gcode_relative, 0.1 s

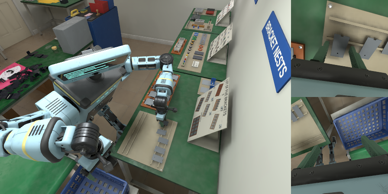R 455 -316 311, 1 0 -100, 1 -100 0, 110. L 491 164 18, 14 3 -99, 17 -99 -1, 53. Base. Camera 729 -397 923, -39 56 -73, 84 54 -3

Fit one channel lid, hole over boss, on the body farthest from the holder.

T2 G91 G1 X0.0 Y0.1 Z-0.4 A0.0 B0.0 C0.0 S33.5
